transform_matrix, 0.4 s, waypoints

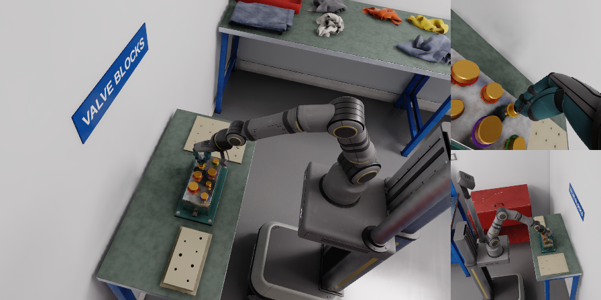R 557 50 113, 1 1 -100, 99 -10 1, 0, tips 12 35 104, 20 40 105, 5 40 105. Base. Camera 391 686 1018, 8 -62 -78, -97 -24 9
matrix: 0.104 0.995 0.011 0.557 0.995 -0.104 0.005 0.050 0.006 0.010 -1.000 0.113; gripper: 0.000; thumb: 0.012 0.035 0.104; index: 0.020 0.040 0.105; middle: 0.005 0.040 0.105
base: 0.000 0.000 0.000

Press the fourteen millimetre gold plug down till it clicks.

matrix: 0.104 0.995 0.001 0.554 0.995 -0.104 0.000 0.052 0.000 0.001 -1.000 0.120; thumb: 0.013 0.045 0.100; index: 0.018 0.037 0.103; middle: 0.005 0.037 0.103
base: 0.000 0.000 0.001
